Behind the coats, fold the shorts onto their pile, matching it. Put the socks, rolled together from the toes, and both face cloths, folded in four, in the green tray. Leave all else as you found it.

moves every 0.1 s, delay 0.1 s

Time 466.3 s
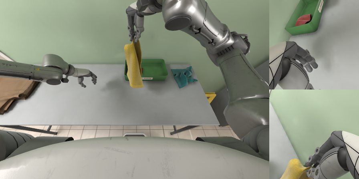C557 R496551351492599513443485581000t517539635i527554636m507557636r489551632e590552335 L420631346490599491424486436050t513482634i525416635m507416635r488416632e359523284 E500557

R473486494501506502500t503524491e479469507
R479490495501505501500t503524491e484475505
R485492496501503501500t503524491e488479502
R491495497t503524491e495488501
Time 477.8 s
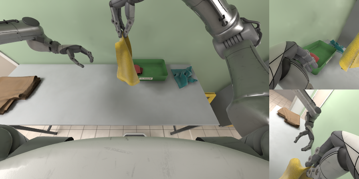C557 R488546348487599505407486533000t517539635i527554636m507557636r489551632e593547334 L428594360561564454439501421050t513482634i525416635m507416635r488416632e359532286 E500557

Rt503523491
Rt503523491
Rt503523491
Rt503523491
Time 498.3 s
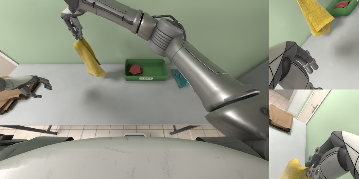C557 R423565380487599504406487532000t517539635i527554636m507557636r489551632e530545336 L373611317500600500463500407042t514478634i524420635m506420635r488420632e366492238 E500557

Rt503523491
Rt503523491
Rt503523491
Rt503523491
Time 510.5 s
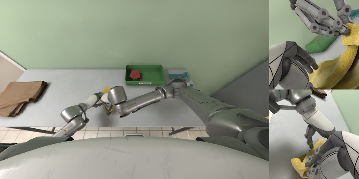C557 R459648312507600496413509549000t517539635i527554636m507557636r489551632e564606321 L439663329526588539450547427042t514478634i524420635m506420635r488420632e374614215 E500557

Rt503524491 L501503500
Rt503524491 L501504500
Rt503524491 L502504501
Rt503524491 L502503502
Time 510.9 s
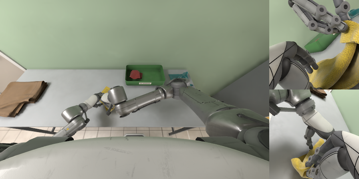C557 R459648312508600496413509549000t517539635i527554636m507557636r489551632e564606321 L439665329526588539450547427042t514478634i524420635m506420635r488420632e375615216 E500557

Rt503524491 L502501503
Rt503524491 L502500502
Rt503524491 L502499502500500499500
Rt503524491
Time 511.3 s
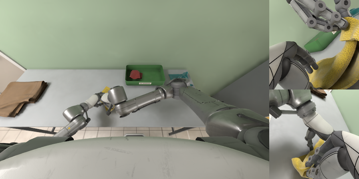C557 R459648312508600496413509549000t517539635i527554636m507557636r489551632e564606321 L439666330527588539450547427042t514478634i524420635m506420635r488420632e375616217 E500557

Rt503524491
Rt503524491
Rt503524491
Rt503524491
Rt503524491
Rt503524491 L501500499
Rt503524491
Rt503524491
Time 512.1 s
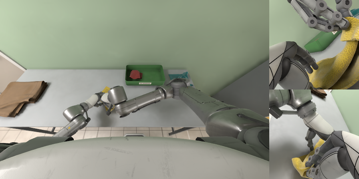C557 R459648312507600496413509549000t517539635i527554636m507557636r489551632e564606321 L439666330527588539450547427042t514478634i524420635m506420635r488420632e375616217 E500557

Rt503524491
Rt503524491
Rt503524491 L501500500
Rt503524491
Rt503524491
Rt503524491
Rt503524491
Rt503524491
Rt503524491
Rt503524491
Rt503524491
Rt503524491
Rt503524491
Rt503524491
Rt503524491 L502500499
Rt503524491 L503501501500500501500
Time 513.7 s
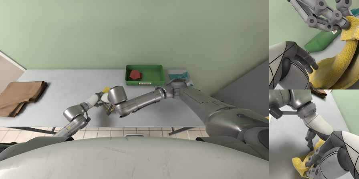C557 R459648312507600496413509549000t517539635i527554636m507557636r489551632e564606321 L440666331527588539450547427042t514478634i524420635m506420635r488420632e375616217 E500557

Rt503524491 L504502503
Rt503524491 L503502503
Rt503524491 L502501501
Rt503524491
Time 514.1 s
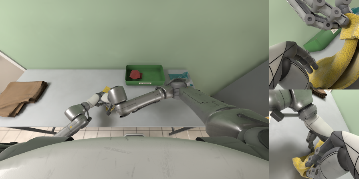C557 R459648312508600496413509549000t517539635i527554636m507557636r489551632e564606321 L440667332526588539450547427041t514477634i524420635m506420635r488420632e376617218 E500557

Rt503524491
Rt503524491
Rt503524491
Rt503524491 L502501500
Rt503524491
Rt503524491 Lt500502500
Rt503524491
Rt503524491 Lt499503501
Rt503524491
Rt503524491 L501501500t499504501
Rt503524491
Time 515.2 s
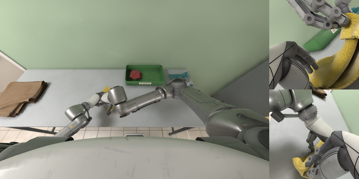C557 R459648312507600496413509549000t517539635i527554636m507557636r489551632e564606321 L440667332526588539450547427040t514477634i524420635m506420635r488420632e376617219 E500557

Rt503524491
Rt503524491
Rt503524491 Lt499505500
Rt503524491
Rt503524491
Rt503524491 Lt499505501
Rt503524491 Lt499506501
Rt503524491
R503499500500501500500t503524491
R507499500t503524491
R511498500500502501500t503524491 Lt499506501
R514498501500503501500t503524491
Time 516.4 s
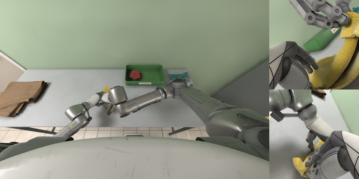C557 R461648312507600496414509550000t517539635i527554636m507557636r489551632e566606321 L441667332526588539450547427041t514477634i524420635m506420635r488420632e376617219 E500557

R518498503501504500500t503524491 Lt499507501
R521498504501504500500t503524491
R522498505500505501500t503524491
R522498506500505501500t503524491 Lt499507500
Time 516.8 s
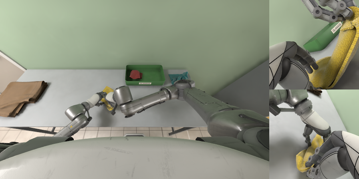C557 R467647313506600496416507554000t517539635i527554636m507557636r489551632e571607320 L441667332526588539450547427041t514477634i524420635m506420635r488420632e376617219 E500557

R521498509501506500500t503524491
R520498511501506500500t503524491
R517499515501507501500t503524491e517497497
R514500517501508501500t503524491e515498498
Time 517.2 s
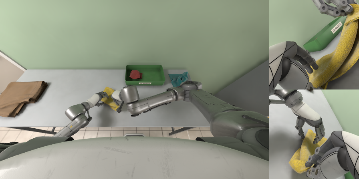C557 R476646318504600496421506562000t517539635i527554636m507557636r489551632e582607317 L440667332526588539450547427041t514478634i524420635m506420635r488420632e376617219 E500557

R512501518501508501500t503524491e511499497 L501502499t499507501
R511502519502508501500t503524491e510501496
R511502519502508501500t503524491e509501496
R511503519502508501500t503524491e508502496
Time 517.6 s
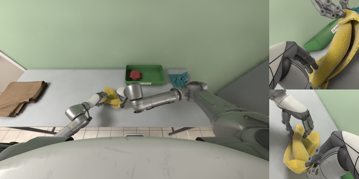C557 R480647325503600497428504569000t517539635i527554636m507557636r489551632e585607316 L440668332526588539450547427041t514478634i524420635m506420635r488420632e376618219 E500557

R510504519501508501500t503523491e508502496
R510504519501508501500t503523491e507502496 Lt499508501
R509504517501507501500t503523491e506502497
R508503514502506501500t503523491e505501497
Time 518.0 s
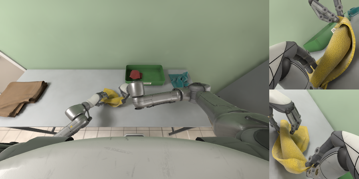C557 R484649333501600498436502577000t517539635i527554636m507557636r489551632e588607315 L440667332526588539450547427041t514478634i524420635m506420635r488420632e376617219 E500557

R506503510501504500500t503523491
R504502507501503500500t503523491
R503501504t503523491
Rt503523491 L501503500
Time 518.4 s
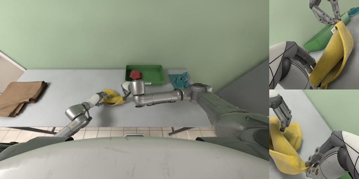C557 R486651338500600500442500581000t517539635i527554636m507557636r489551632e590608314 L440667332526588539450547427041t514478634i524420635m506420635r488420632e376617219 E500557

R501499500t503523491
Rt503523491 Lt499508500
Rt503523491 L501503499500500500500
Rt503523491
Rt503523491
R500499500t503523491 Lt499507501
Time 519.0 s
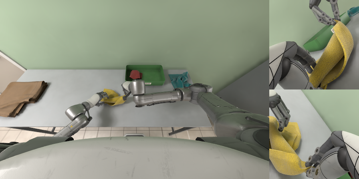C557 R486651339500600500442500581000t517539635i527554636m507557636r489551632e590608314 L441668332526589538450546427042t514478634i524420635m506420635r488420632e376618219 E500557

Rt503523491 L500502499t500498500i500502500m500501500r500504500
Rt503523491 Lt500493499i500504499m500502499r500506500
Rt503523491 Lt500494499
Rt503523491 Lt500498500i500502500m500502500r500503500
Rt503523491 Lt499501501i500500501
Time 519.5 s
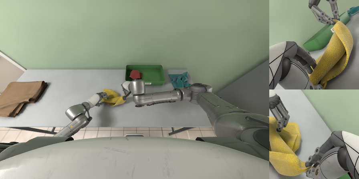C557 R486650339500600500442500581000t517539635i527554636m507557636r489551632e590608314 L440668332526589538450546427032t515472633i524424634m506422634r488425632e376618219 E500557

Rt503523491 L502500499t499502501r500502500
Rt503523491 Li500501500m500501500r500502500
Rt503523491 L501501500i500501500
Rt503523491 L500500501499500501500t499504500i500499500m500499500r500498500
Rt503523491 L500500501497499502500t499506500i500496500m500497500r500493500
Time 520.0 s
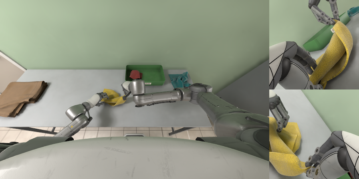C557 R486650339500600500442500581000t517539635i527554636m507557636r489551632e590608314 L441668332526589538450546427031t515471633i524424635m506424635r488428632e376618220 E500557

Rt503523491 L500499502495498503500t499508501i500495500m500496500r500492500
Rt503523491 L500498502494497504500t499508501r500494500
Rt503523491 L499498503493496504500t499508501
Rt503523491 L499497504493496505500t499507501
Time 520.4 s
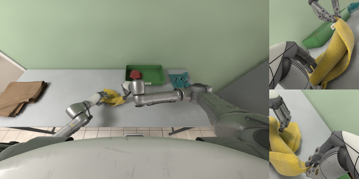C557 R486650339500600500442500581000t517539635i527554636m507557636r489551632e590608314 L440668333522592533450540423039t514475634i524420635m506420635r488420632e376618221 E500557

Rt503523491 L499497504492496505500
Rt503523491 L499497503492496505500t500501500
Rt503523491 L500497503493497504500t500498499
Rt503523491 L500497502495497504500
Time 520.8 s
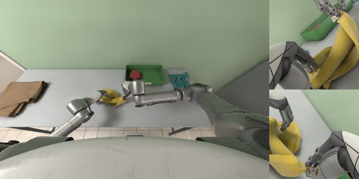C557 R486650339500600500442500581000t517539635i527554636m507557636r489551632e590608313 L439668334513597522453526416046t513481634i524419635m506419635r488419632e376620227 E500557

Rt503523491 L500497502496498503500t500498500
Rt503523491 L500498501497499502500
Rt503523491
Rt503523491
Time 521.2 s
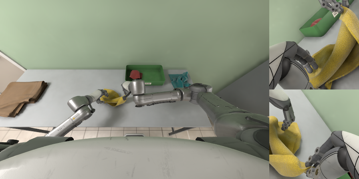C557 R486650339500600500442500581000t517539635i527554636m507557636r489551632e590608314 L438667335509598518454520413044t514479634i524419635m506419635r488419632e376620230 E500557

Rt503523491
Rt503523491
Rt503523491 Lt500497500i500502500m500502500r500504500
Rt503523491 L500500498t501495500i500505500m500504500r500506500
Rt503523491 L500500497m500504500r500506500
Rt503523491 L499500496t501496500i500505500m500504500r500506500
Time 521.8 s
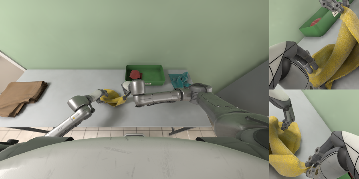C557 R486650339500600500442500581000t517539635i527554636m507557636r489551632e590608313 L438667335509598517454520413037t514476634i524423635m506422635r488424632e376620230 E500557

Rt503523491 L499499497t501496500i500505500m500504500r500506500
Rt503523491 L499499497i500505500m500504500r500506500
Rt503523491 L500499497t501496500i500505500m500504500r500506500
Rt503523491 L500500497t501496500i500505500m500504500r500506500
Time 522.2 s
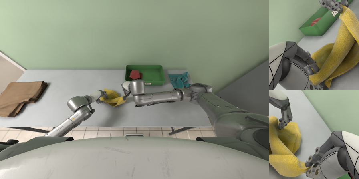C557 R486650339500600500442500581000t517539635i527554636m507557636r489551632e590608314 L438668334509598517454520413028t515472634i524428635m506427635r488430632e376619229 E500557

Rt503523491 L499500497t501496500i500505500m500504500r500506500
Rt503523491 L499500496t501496500i500505500m500504500r500506499
Rt503523491 L499500496t501496500i500505500m500504500r500506499
Rt503523491 L499500497t501496500i500505500m500504500r500506500
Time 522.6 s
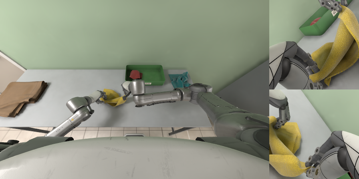C557 R486650339500600500442500581000t517539635i527554636m507557636r489551632e590608313 L437668333509598517454520413016t516466634i525435635m506433635r488439631e375619228 E500557

Rt503523491 L499499497t501496500i500505500m500504500
Rt503523491 L499499497t501496500i500506500m500504500r500505500
Rt503523491 L500499497t501496500i500506499m500504500r500505500
Rt503523491 L500500497t501496500i500507499m500504500r500504500
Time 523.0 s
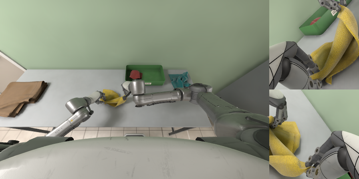C557 R486650339500600500442500581000t517539635i527554636m507557636r489551632e590608313 L436668332509598517454520413006t516462634i525441636m506438635r488445632e375618227 E500557

Rt503523491 Lt501495500i500506499m500505500
Rt503523491 Lt501494500i500507499m500505500
Rt503523491 Lt501497499i499503499m500505500
Rt503523491 Lm500506500
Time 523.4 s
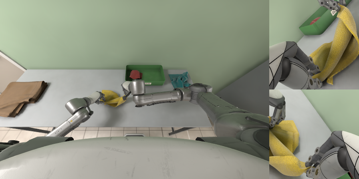C557 R486650339500600500442500581000t517539635i527554636m507557636r489551632e590608314 L436668332509598517454520413003t516462636i526443636m506442636r488448632e375618226 E500557

Rt503523491 Lm500506499
Rt503523491 Lt501489497i499506498m500502498
Rt503523491 L500499499t502482495i498509497m500502497
Rt503523491 Lt503476493i497512496m499504497
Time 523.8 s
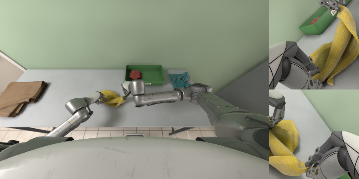C557 R486650339500600500442500581000t517539635i527554636m507557636r489551632e590608313 L436668332509598517454520413002t516462635i526444636m507444636r488448632e375618226 E500557

Rt503523491 Lt503478493m499506497
Rt503523491 Lt502479492i497512495
Rt503523491 Lt503478492i497512495m500507497
Rt503523491 Lt502478492
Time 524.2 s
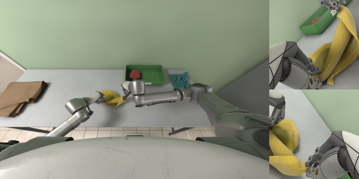C557 R486650339500600500442500581000t517539635i527554636m507557636r489551632e590608314 L436668331509598517454520413000t517460635i526444636m506443636r488448632e375618226 E500557

Rt503523491 Lt502479492
Rt503523491 Lt502479492
Rt503523491 Lt502479492
Rt503523491 Lt502479493
Rt503523491 Lt502479493
Rt503523491 Lt502479492
Rt503523491 Lt502479492
Rt503523491 Lt502479492
Rt503523491 Lt502479492
Rt503523491 Lt502479492
Rt503523491 Lt502479493
Rt503523491 Lt502479493
Rt503523491 Lt502479492
R499498498t503523491 L499495500t502479492
R497495498500501501500t503523491 L496490500t502479492
R494492497t503523491 L493484501499501501500t502479492
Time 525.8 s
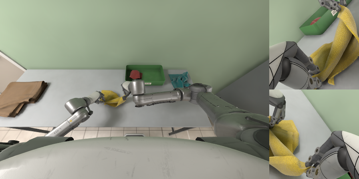C557 R486650339500600500442500581000t517539635i527554636m507557636r489551632e589608314 L435667332509598517454520413000t517460635i526443636m507443636r488448632e374618226 E500557

R492490496500502500500t503523491 L490479501498501501500t502479492
R489487495t503523491 L486473503498501501500t502479493
R486484494500502500500t503523491 L483469505498501501500t502479493
R483482492500502500500t503523491 L482467506497502502500t502479492
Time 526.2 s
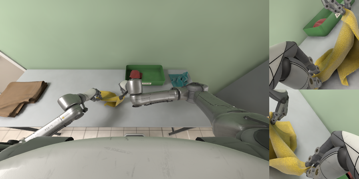C557 R481645337500600500444500583000t517539635i527554636m507557636r489551632e583608316 L429656333508599515453517414000t517460635i526443636m507443636r488448632e365607231 E500557

R482481491500503500500t503523491 L482466506497502502500t502479492
R481480491500503500500t503523491 L482467507497502502500t502479492
R481480490500503500500t503523491e474495510 L481467508498502501500t502479492
R480479490500503500500t503523491 L481468508498502501500t502479492
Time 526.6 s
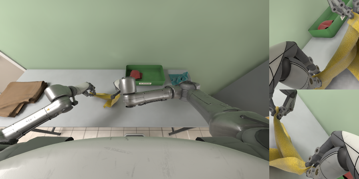C557 R474638334500600500447500585000t517539635i527554636m507557636r489551632e576608318 L422645336506599511450512414000t517460635i526443636m507443636r488448632e357595236 E500557

R480479489500503500500t503523491 L480468508498502501500t502479492
R478478488500504500500t503523491e468492508 L480468509498502501500t502479492
R477478487500504500500t503523491e468480515 L480469510498503501500t502479492
R476477487501504500500t503523491e467468521 L480469512499503501500t502479492
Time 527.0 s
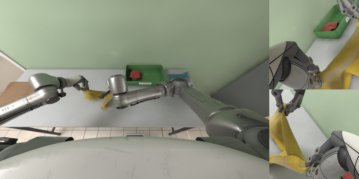C557 R464629329500600500452500588000t517539635i527554636m507557636r489551632e560603323 L413631340505600508447509416000t517460635i526443636m507444636r488448632e349571242 E500557

R475477486500505500500t503523491e466462522 L480470513499503501500t502479492
R474476485500505500500t503523491e465459520 L480471514499503501500t502479492i497513495
R474476484500505500500t503523491e463458516 L481472514499503501500t502479492
R474476484500505500500t503523491e463456513 L481473514499503501500t502479492
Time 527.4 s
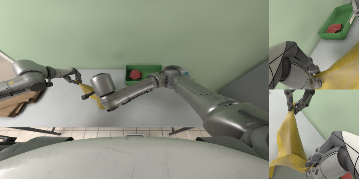C557 R453619323500600500458500591000t517539635i527554636m507557636r489551632e546586331 L404619346504600506443507418000t517460635i526444636m507444636r488448632e347553246 E500557

R475477484500504500500t503523491e463456509 L482474513499503501500t502479492
R478479486500504500500t503523491e469460506 L484478512t502479492
R481482488500503500500t503523491e472466502 L487482510500502501500t502479492
R486486491500502500500t503523491e480473501 L491486508t502479492
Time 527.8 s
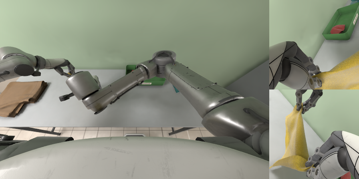C557 R443611318500600500464500593000t517539635i527554636m507557636r489551632e532570333 L397610351504600505440506420000t517460635i526444636m507444636r488448632e347545249 E500557

R491490492t503523491e486481500 L494490505t502479492
R496494496500501501500t503523491e493490500 L498493502t502479492
Rt503523491 L500497500t502479492
Rt503523491 Lt502479492
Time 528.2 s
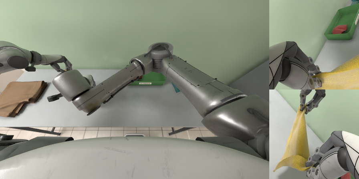C557 R440608316500600500465499594000t517539635i527554636m507557636r489551632e529564333 L395607353503600505440506420000t517460635i526444636m507444636r488448632e347544250 E500557

Rt503523491 Lt502478492
Rt503523491 Lt502478492
Rt503523491 Lt502479492
R502499498t503523491 Lt502479492
